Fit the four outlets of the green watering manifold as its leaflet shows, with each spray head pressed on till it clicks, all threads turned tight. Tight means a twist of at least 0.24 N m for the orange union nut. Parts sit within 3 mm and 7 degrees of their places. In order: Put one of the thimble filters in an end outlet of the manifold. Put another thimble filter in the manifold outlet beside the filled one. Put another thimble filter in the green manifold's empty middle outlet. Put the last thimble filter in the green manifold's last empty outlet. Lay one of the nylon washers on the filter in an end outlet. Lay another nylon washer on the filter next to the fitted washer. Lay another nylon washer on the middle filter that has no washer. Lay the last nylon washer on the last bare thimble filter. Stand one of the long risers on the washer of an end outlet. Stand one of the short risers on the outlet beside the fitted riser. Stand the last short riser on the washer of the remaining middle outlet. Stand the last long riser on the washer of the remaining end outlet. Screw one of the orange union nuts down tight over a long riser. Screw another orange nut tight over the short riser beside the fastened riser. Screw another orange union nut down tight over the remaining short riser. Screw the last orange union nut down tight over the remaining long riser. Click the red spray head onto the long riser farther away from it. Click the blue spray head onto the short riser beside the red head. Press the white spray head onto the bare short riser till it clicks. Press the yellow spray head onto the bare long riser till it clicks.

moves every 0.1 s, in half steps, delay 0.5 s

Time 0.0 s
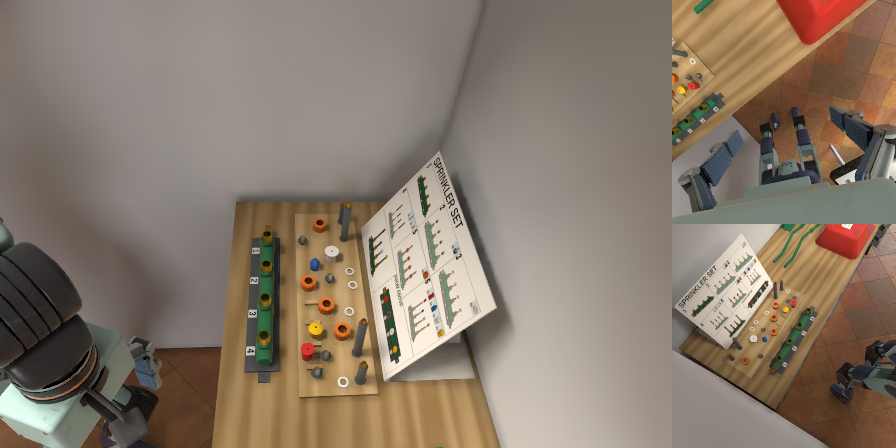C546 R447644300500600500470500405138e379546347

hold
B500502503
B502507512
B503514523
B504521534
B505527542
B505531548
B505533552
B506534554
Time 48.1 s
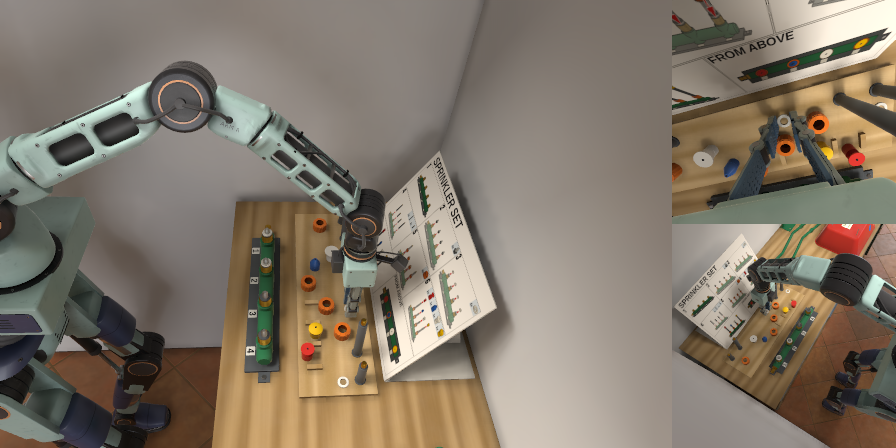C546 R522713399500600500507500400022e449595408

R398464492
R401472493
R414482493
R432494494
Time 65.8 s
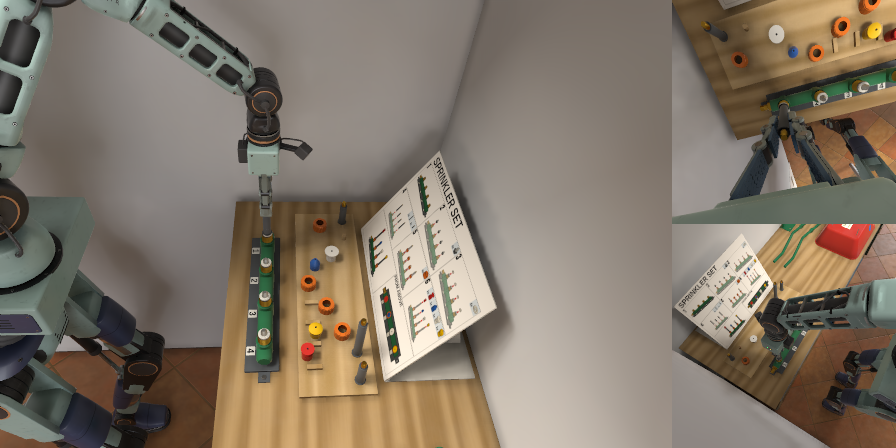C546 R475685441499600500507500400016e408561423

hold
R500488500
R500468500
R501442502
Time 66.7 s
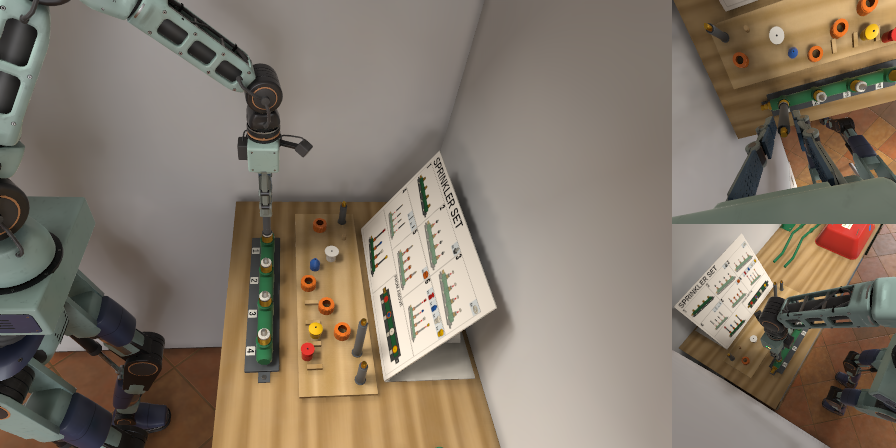C546 R475682441499600500507500400030e406560422

R584542553e570570551
R583554551
R580560550
R576564550
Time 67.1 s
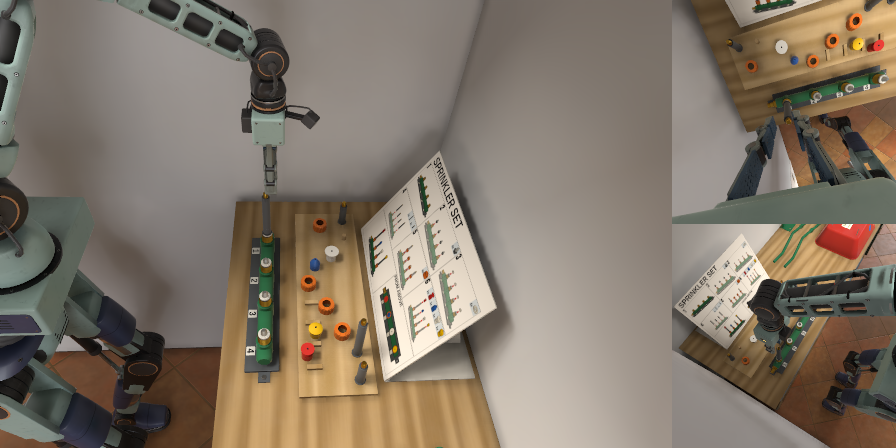C546 R479667444500600500507500400030e404558419

R575568548
R574572546
R565570540
R553564532
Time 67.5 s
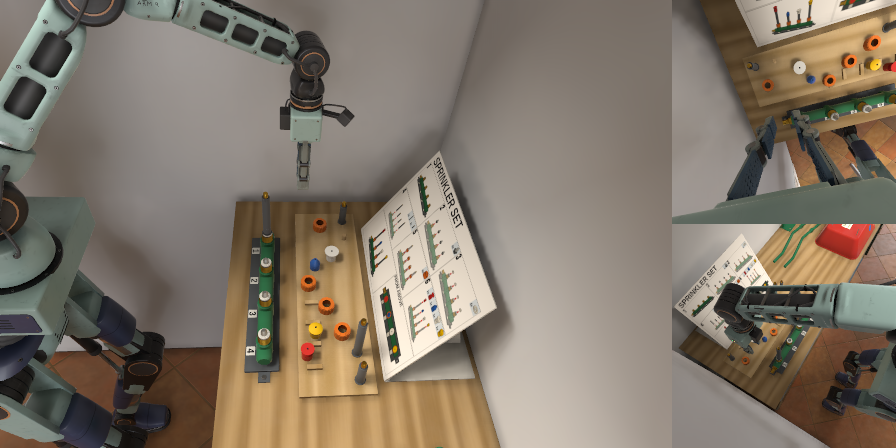C546 R496674454498600499507499400030e419573430

R536548522
R516532511
R506518504
R501510502
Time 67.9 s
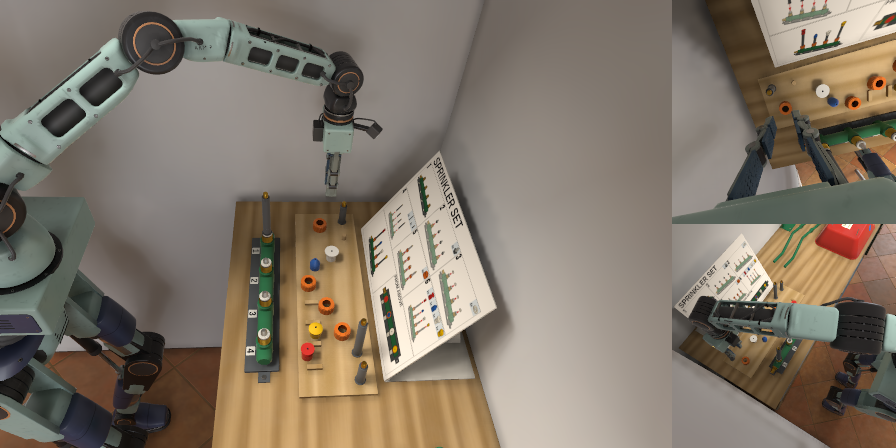C546 R513688465498600499507499400030e435595435

hold
hold
hold
R500518500
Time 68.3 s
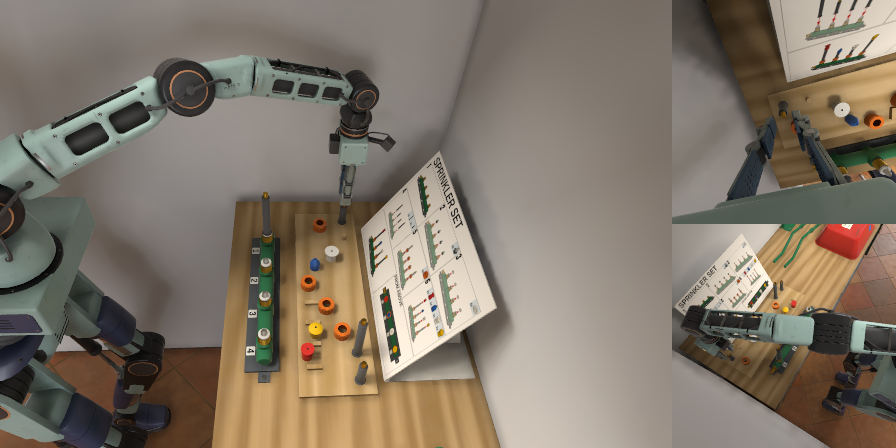C546 R520698469499600499507499400030e443611435

R500536500
R500550500
R500548500
R500536500
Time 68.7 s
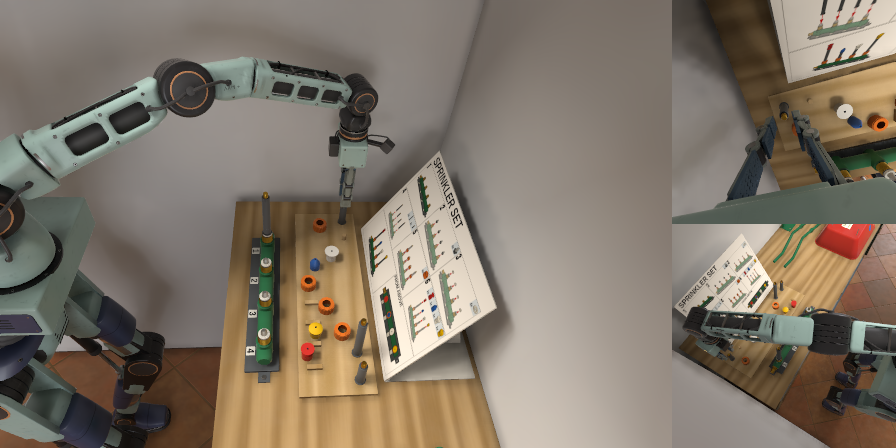C546 R520700469499600500507500400030e442611435

R500520500
R500510500
R500506500
hold
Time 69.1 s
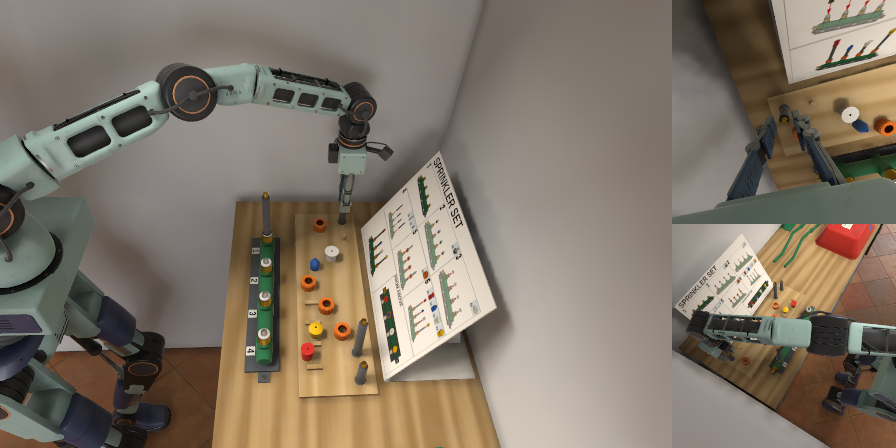C546 R520706470499600499507500400030e443614436

hold
R500500500500500500469
hold
hold
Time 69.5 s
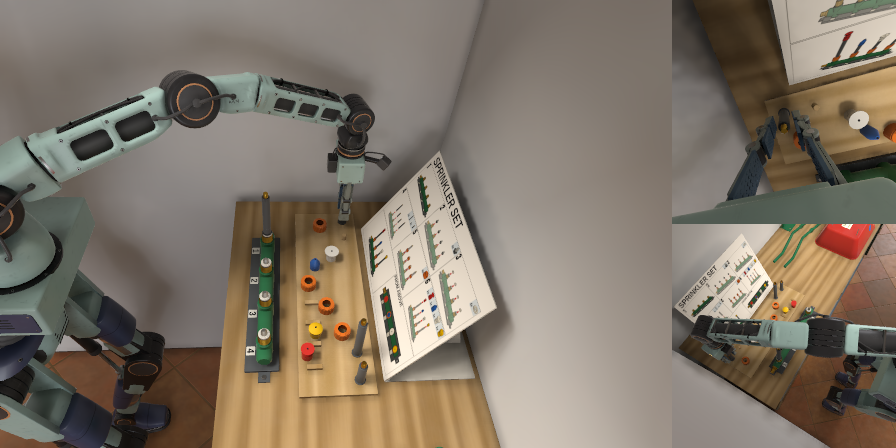C546 R520712469499600500507500400030e444617436

hold
hold
hold
hold
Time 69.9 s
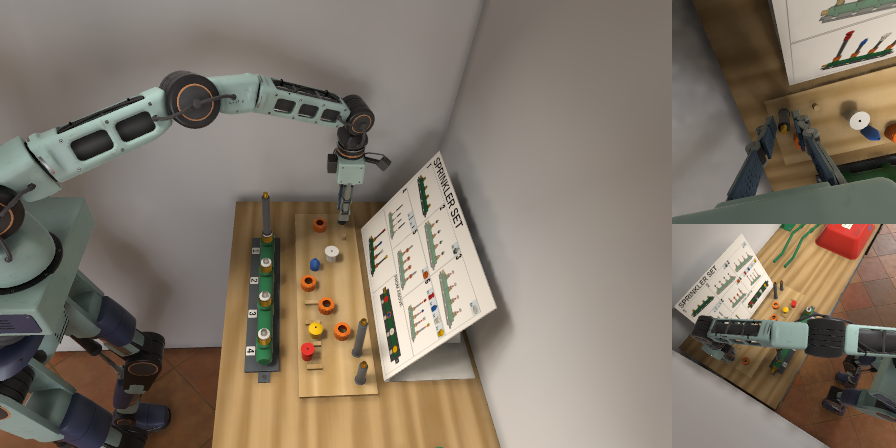C546 R520712469499600500507500400028e444617436

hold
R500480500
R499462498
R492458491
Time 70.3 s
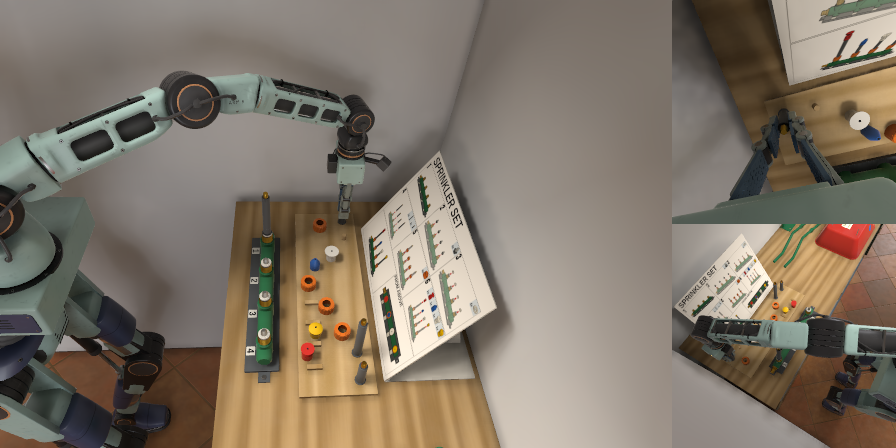C546 R520712469499600500507500400016e444617436

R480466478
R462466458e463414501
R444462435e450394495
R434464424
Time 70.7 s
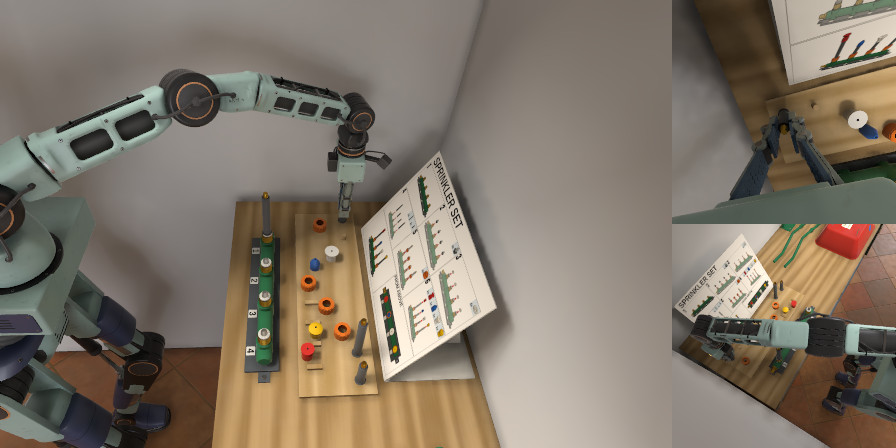C546 R521709469499600500507500400016e444616436

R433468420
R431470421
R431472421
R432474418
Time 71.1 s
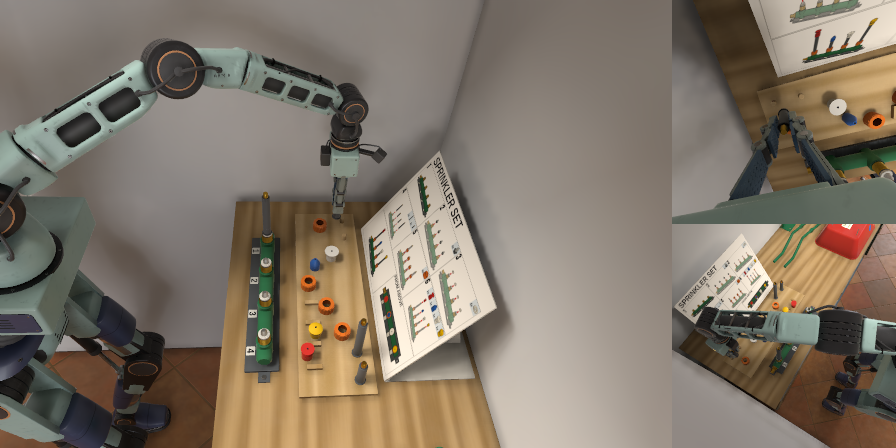C546 R513700461500600500507500400018e436596435

R433474420
R432478418
R434482422
R442488431
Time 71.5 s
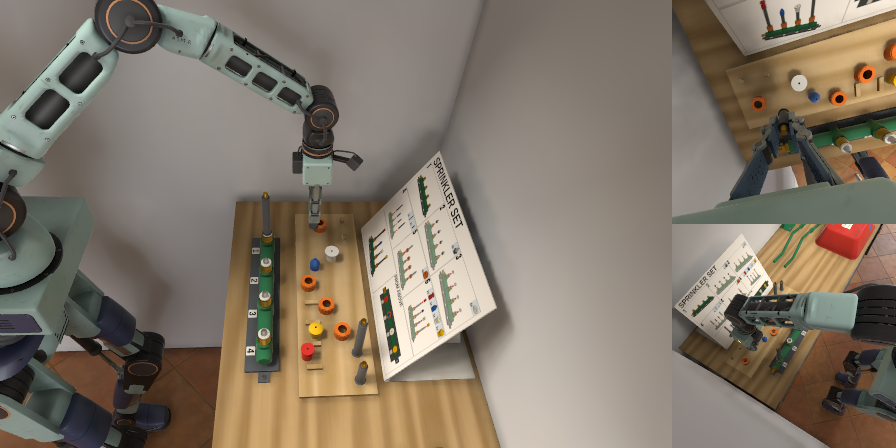C546 R499694446500600500507500400016e427581430

R455496445
R474506470
R491512489
R499510498
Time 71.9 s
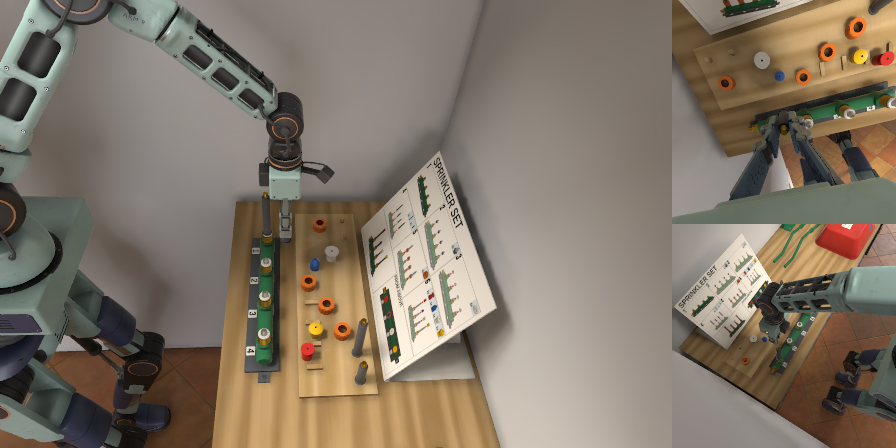C546 R484689428500600500507500400016e417566421

R500506500
R500502500
hold
hold
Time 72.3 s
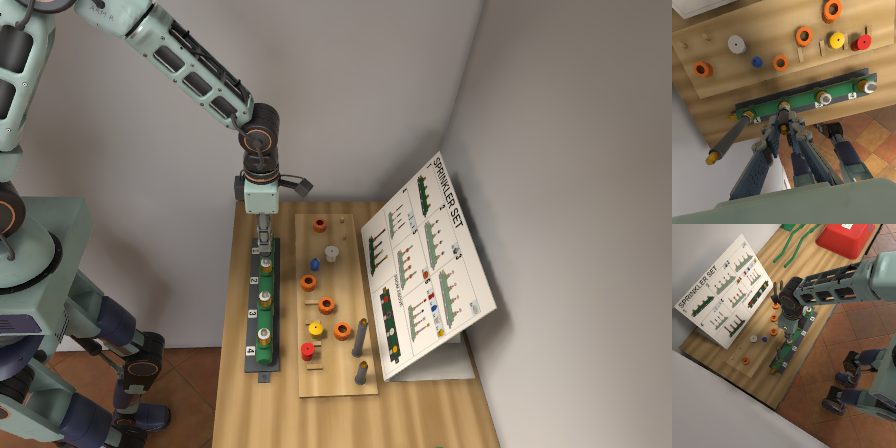C546 R476689419500600500507500400016e412560414

R500512500e504506509
R500520500e507510512
R500522500
R500516500
R500512500
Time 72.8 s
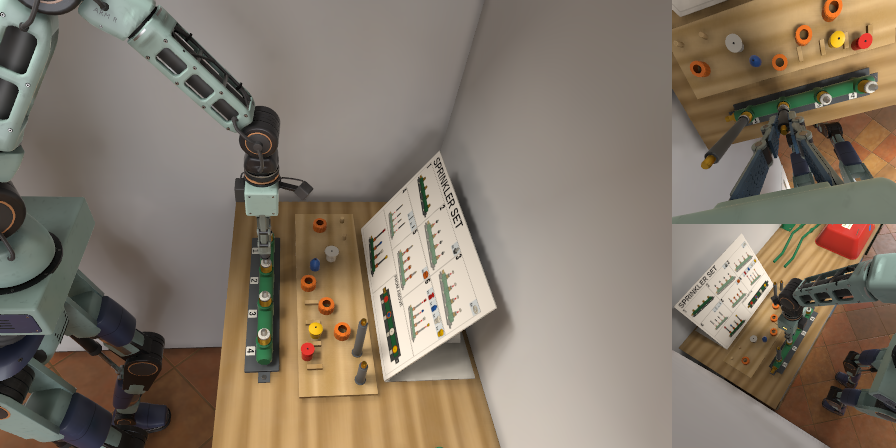C546 R476690419499600500507500400016e412560415

hold
R500502500
hold
hold
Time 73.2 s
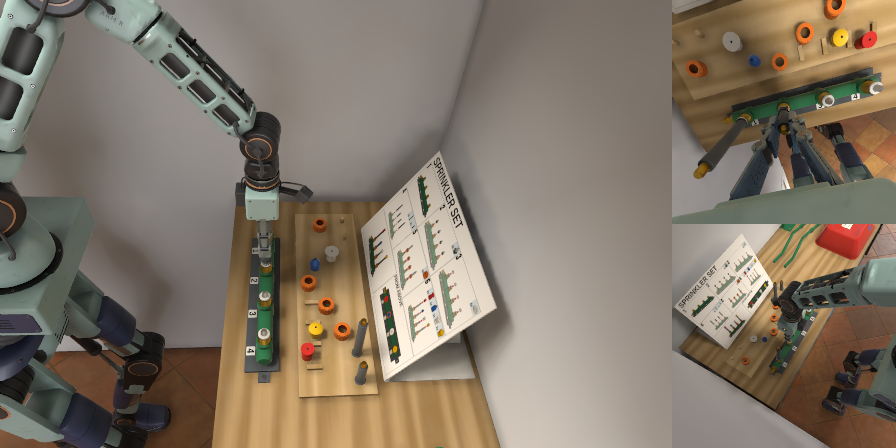C546 R476694419499600500507500400016e414562417

R500500500500500500514
hold
hold
hold
R500488500
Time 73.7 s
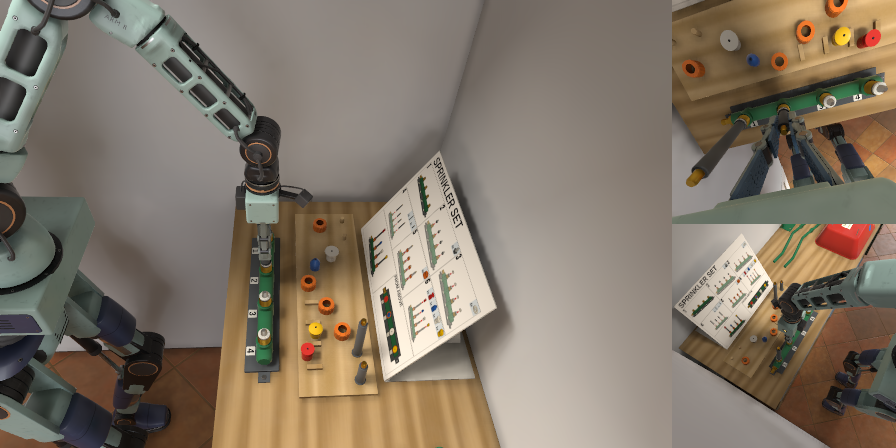C546 R476695419499600500507500400016e415563417

R500466500
R500450500
R500446500
R513452486
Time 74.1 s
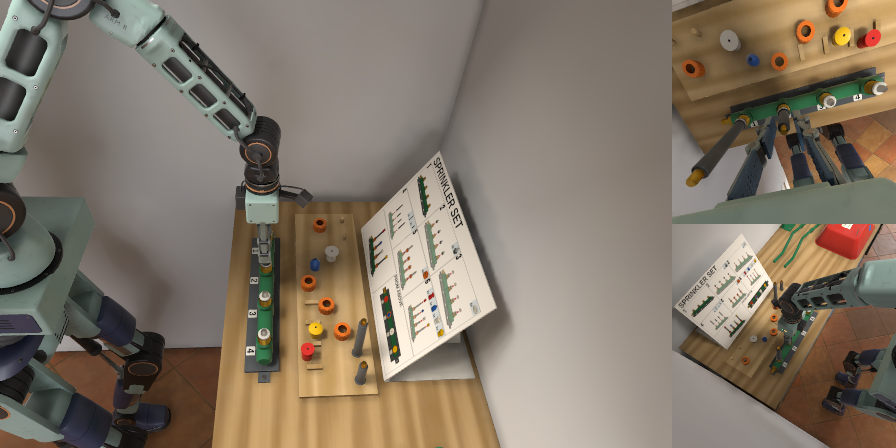C546 R476695419499600500507500400030e415563417

R532462464
R552470443
R567476428
R573480421
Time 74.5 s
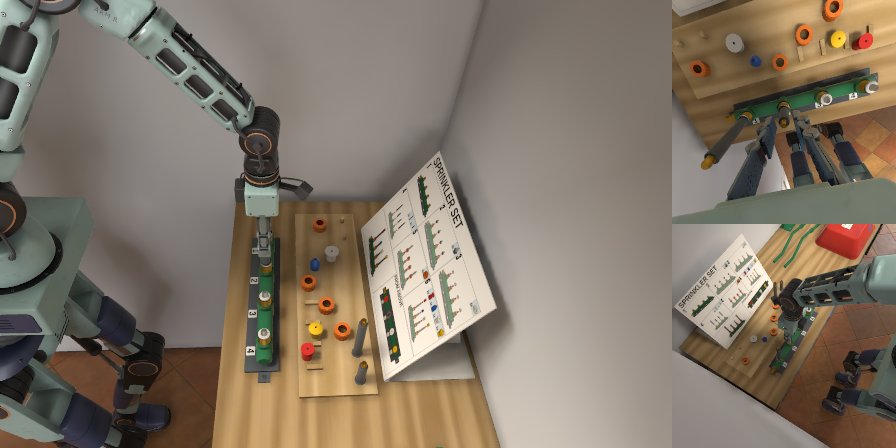C546 R476689419499600500507500400030e411560415

R574486418
R574490418
R574494418e557534480
R574500418
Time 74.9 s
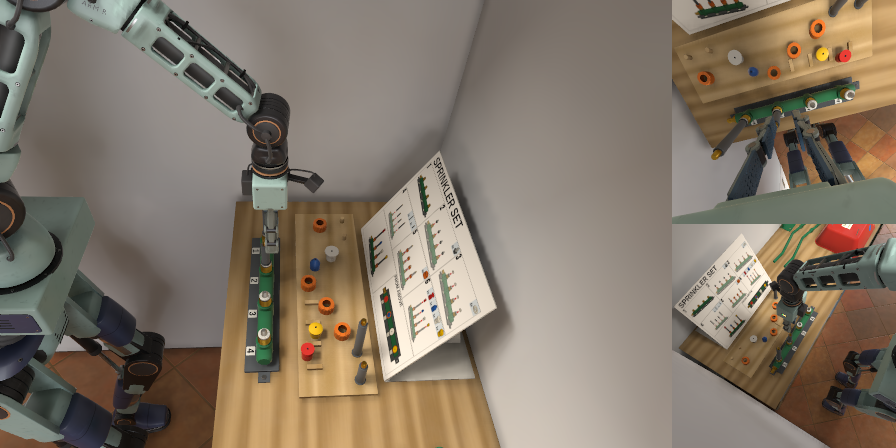C546 R482680412499600500507500400030e412558411

R574508420
R574518420
R573526421
R566540426
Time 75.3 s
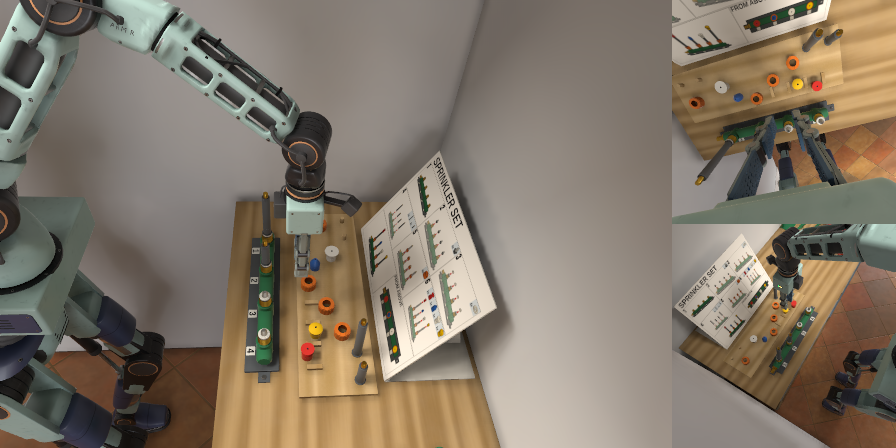C546 R498676394499600500507500400030e423564406

R560560433
R548572449
R529574470
R514560487
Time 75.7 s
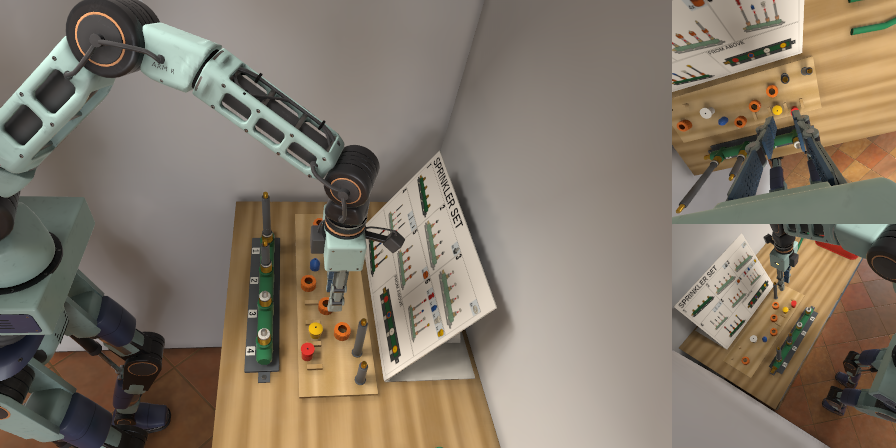C546 R514678376498600500507500400030e437574398

R506538498
R500520500
R500510500
hold
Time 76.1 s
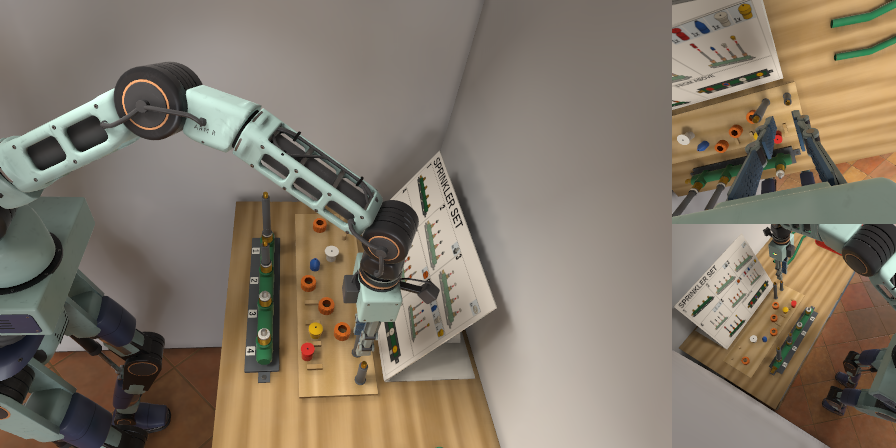C546 R528692361498600500507500400030e452593387

hold
hold
R499516503
R499532503
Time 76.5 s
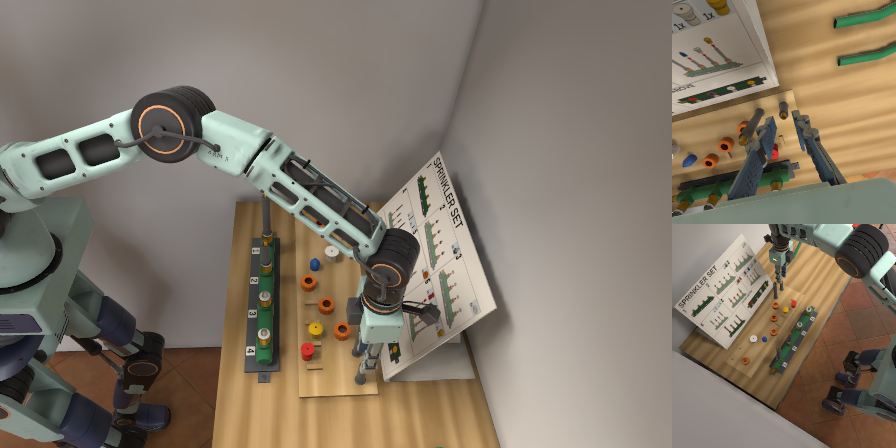C546 R529699360499600500507500400030e453595387

R501546502
R502550499e511528504
R499540498
R500524500
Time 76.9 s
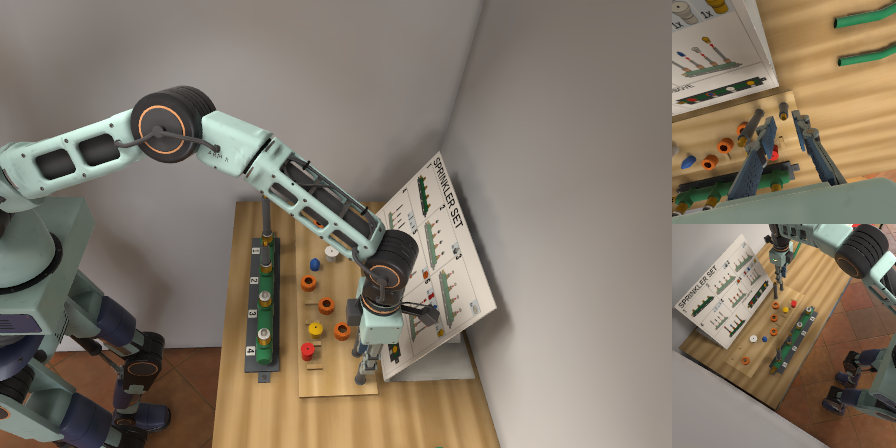C546 R529700360499600500507500400030e453596387

R500510500
R500506500
hold
hold
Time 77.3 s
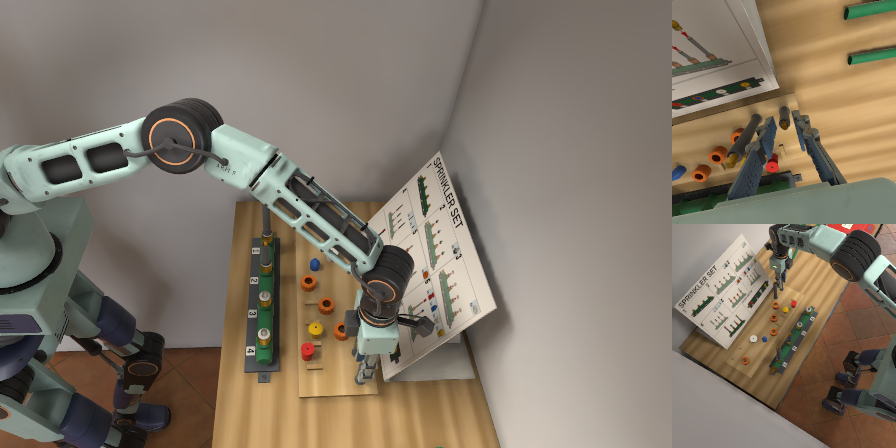C546 R529710360499600500507500400030e455600387

R500500500500500500469
hold
hold
hold
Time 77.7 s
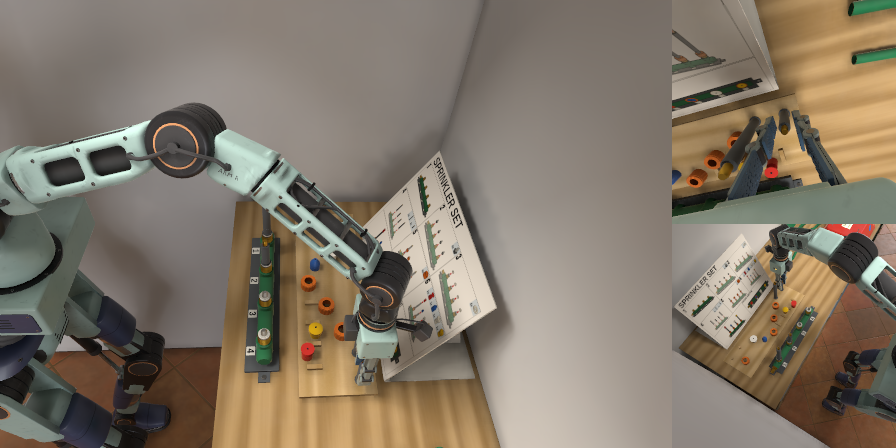C546 R529712360499600500507500400030e456602387

hold
hold
hold
hold
R500478500
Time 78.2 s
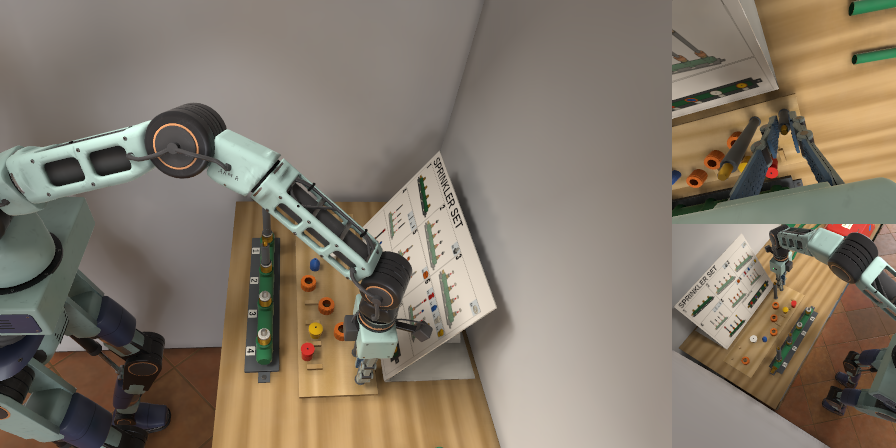C546 R529712360499600500507500400017e456602387

R498454501
R496430502
R492422506
R472426521
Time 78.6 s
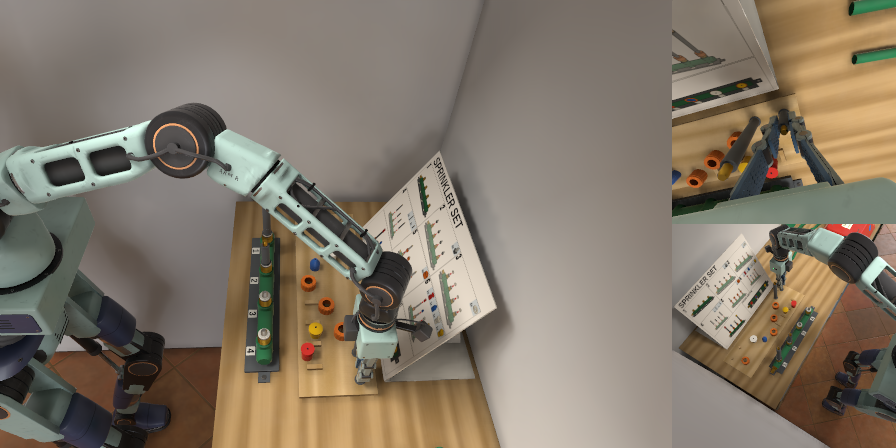C546 R529712360499600500507500400016e456602387

R447438538
R430454550
R420468556e441430545
R415478561e437436545
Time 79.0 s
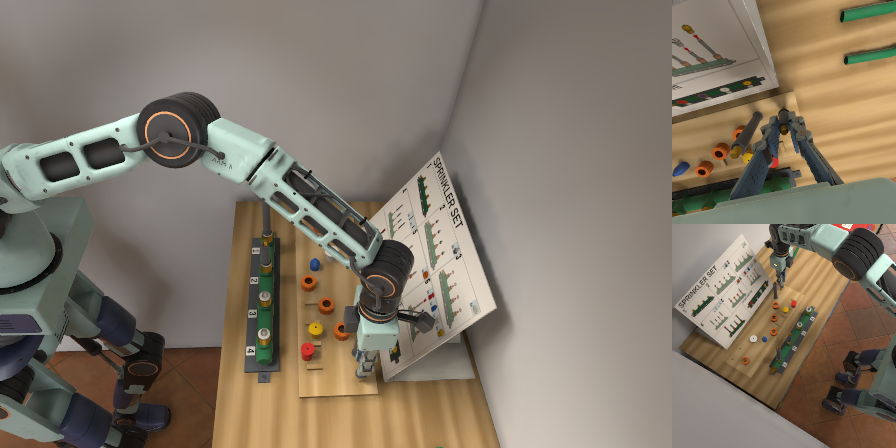C546 R528703360500600500507500400016e454597388

R413484561e435442537
R412490560e437448530
R413496561
R414502563
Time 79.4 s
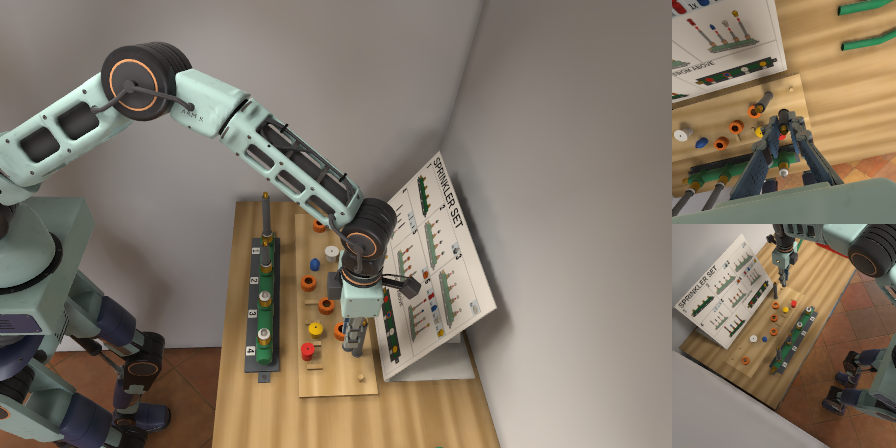C546 R518689367500600500507500400016e444581394

R415506561
R428510551
R445514539
R470516522
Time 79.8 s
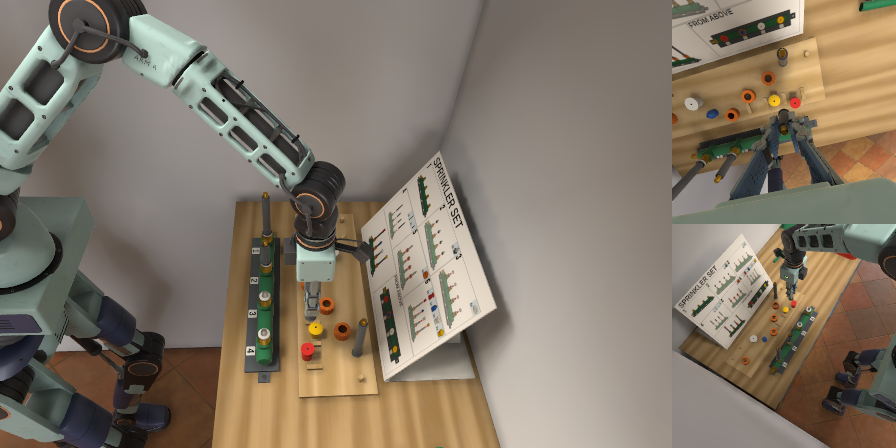C546 R500686381500600500507500400016e429568402

R488516507
R498512501
R500506500
hold
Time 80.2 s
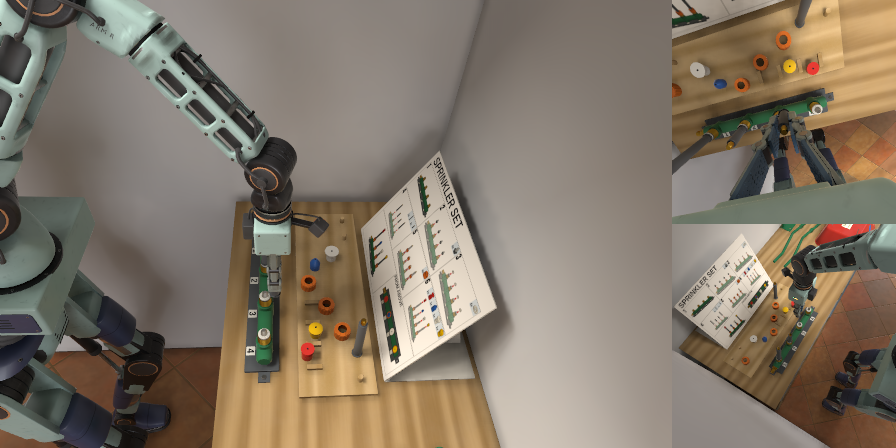C546 R482687393500600500507500400016e417560406

hold
hold
R500510500
R501520502
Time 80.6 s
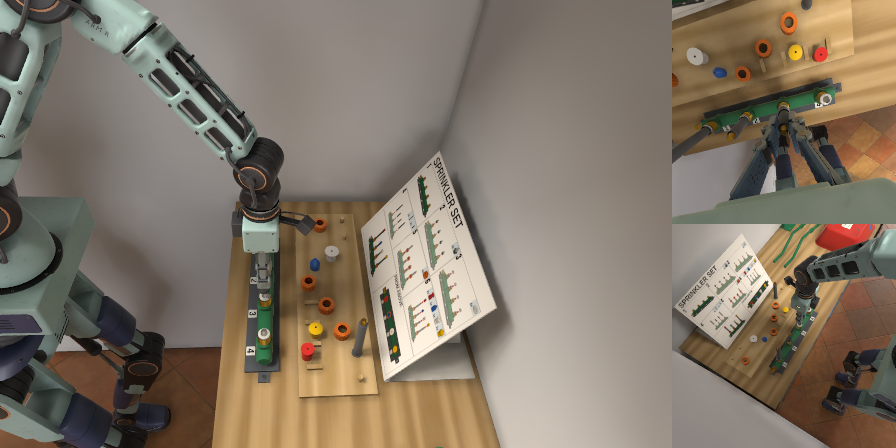C546 R478690396499600500507500400016e416559407

R501522502
R500518500
R499512498
R502506499
hold
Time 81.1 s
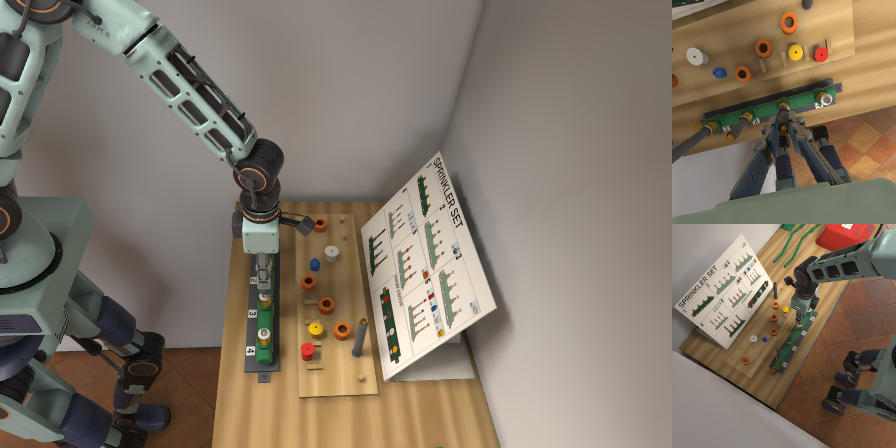C546 R478691396499600500507500400016e416560407

R500502500
hold
hold
R500502500500498500515
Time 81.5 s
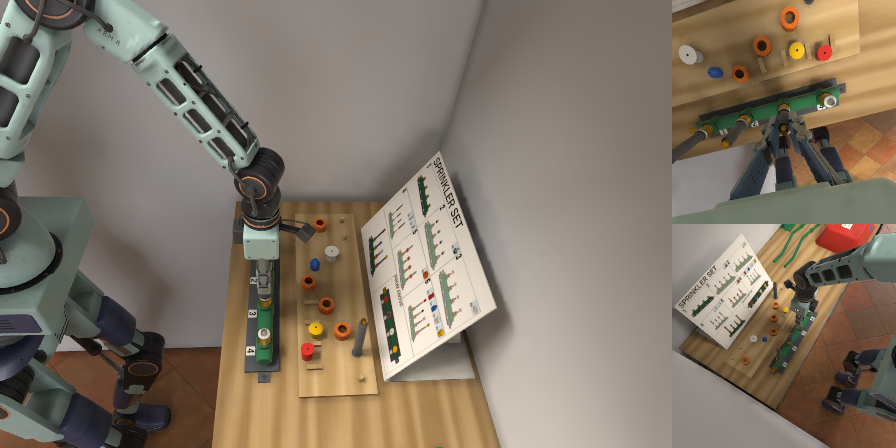C546 R478695396499600500507500400016e419561408

hold
hold
hold
R500486500
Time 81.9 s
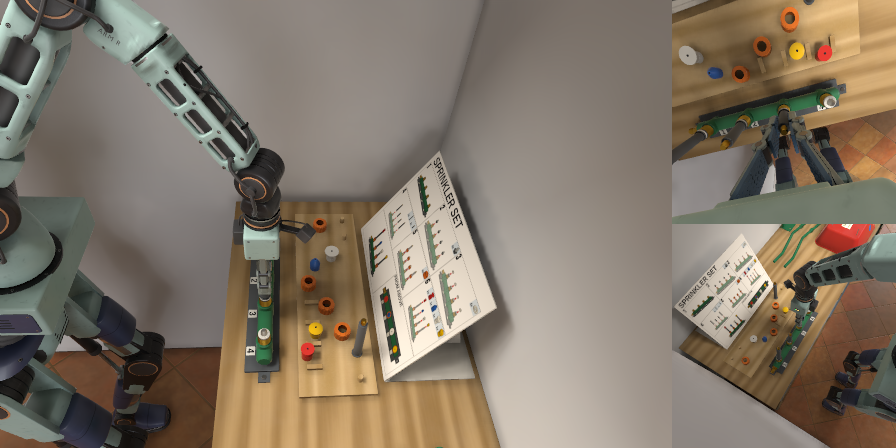C546 R478695396499600500507500400016e419561407

R500466500
R500448500
R504440498
R522446490
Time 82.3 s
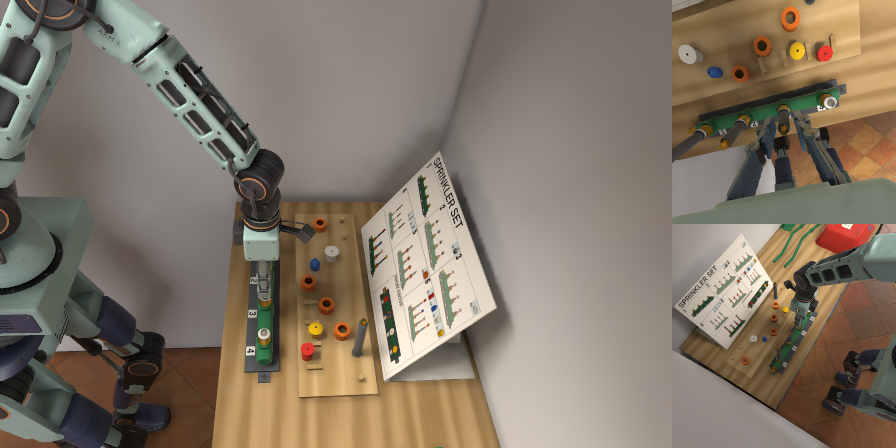C546 R478695396499600500508500400031e419561407

R550460479e516508502
R577478467
R594490460
R601496456
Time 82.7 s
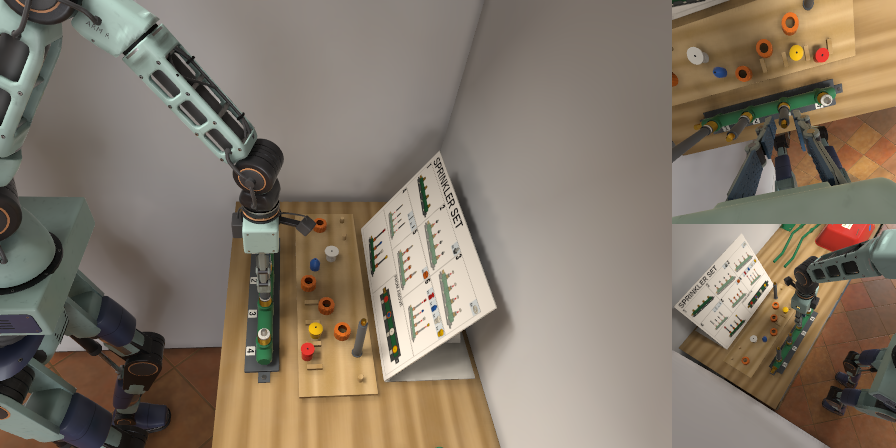C546 R478687396500600500508500400031e413557405

R601502456
R601508456
R601512456
R592516460
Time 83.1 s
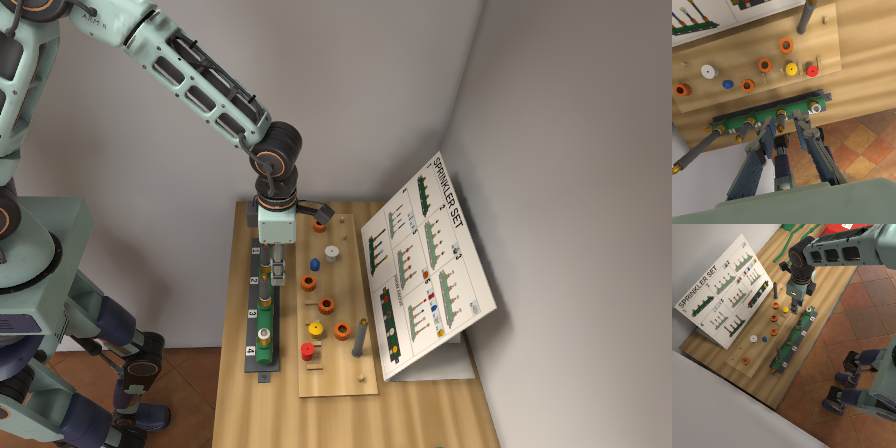C546 R488679392499600500508500400031e417560405

R579520466
R553522477
R526520489
R508514499
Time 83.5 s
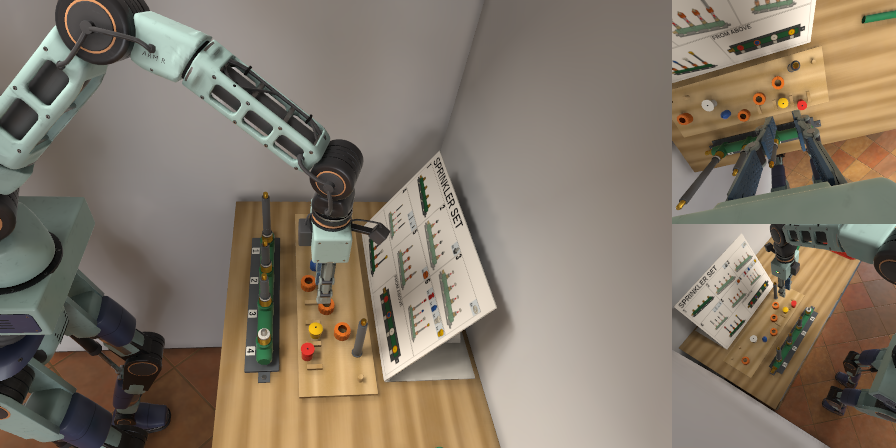C546 R510679383498600500508500400031e434572402

R503508501
hold
hold
R500500500
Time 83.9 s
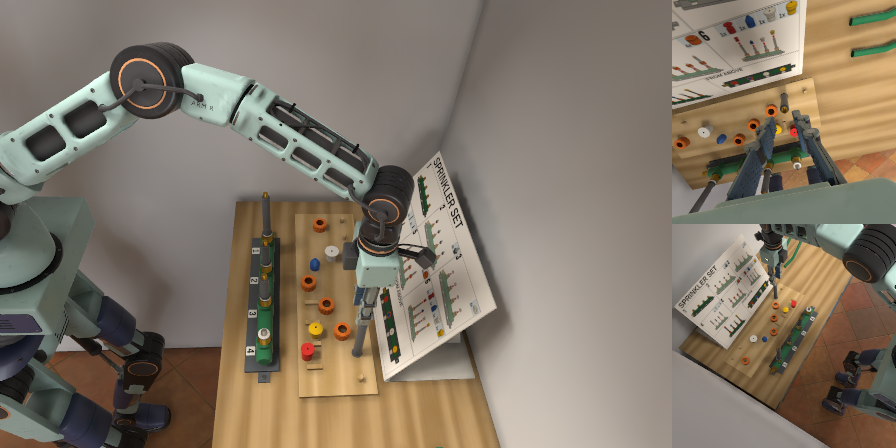C546 R526683375498600500508500400031e447586396

hold
hold
hold
R499512498
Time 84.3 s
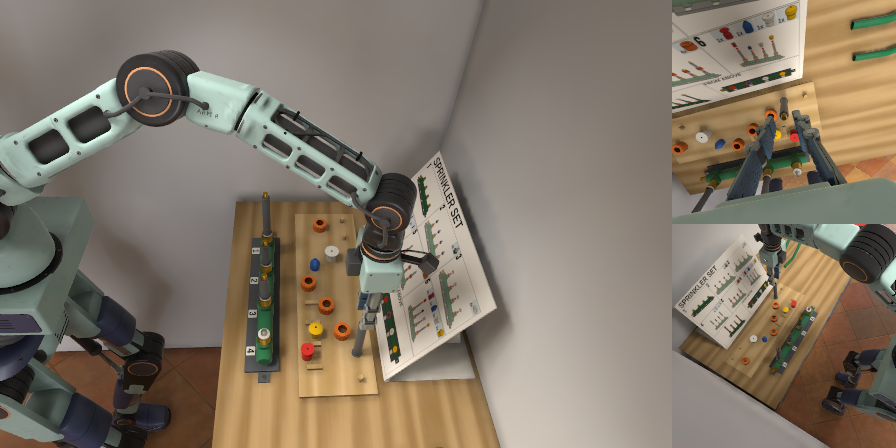C546 R528686375499600500508500400031e448587395

R499528498
R500544500e510520509
R500552500
R500552500
R500542500
R500528500
